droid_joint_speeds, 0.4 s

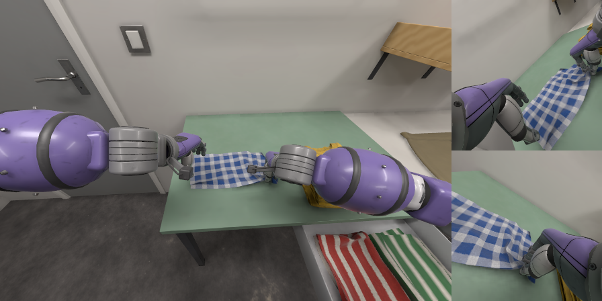R joints 88 49 -76 126 28 -89 83, 488 -143 824, 2 0 -100, 98 -18 2, 0, tips 15 36 126, 22 48 125, 7 52 127, -13 48 121. L joints 120 53 -101 134 36 -66 77, 481 88 906, 16 -5 -99, -93 31 -17, 62, tips 15 -9 125, 21 -85 126, 3 -85 125, -13 -86 121. Torso joints 369. Base. Head 0 45. Camera 186 0 1251, 71 0 -71, 0 -100 0

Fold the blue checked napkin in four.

[0.00, 0.01, 0.01, 0.02, 0.01, -0.01, 0.00, 1.00, 0.000, 0.000, 0.000, 0.000, 0.000, 0.000, 0.000, 0.000, 0.000, 0.000, 0.000, 0.000, 0.00, 0.00, 0.00, 0.00, 0.00, 0.00, 0.00, 0.36, 0.000, 0.000, 0.000, 0.000, 0.000, 0.000, 0.000, 0.000, 0.000, 0.000, 0.000, 0.000, 0.000, 0.000, 0.000, 0.000, 0.00, 0.00]
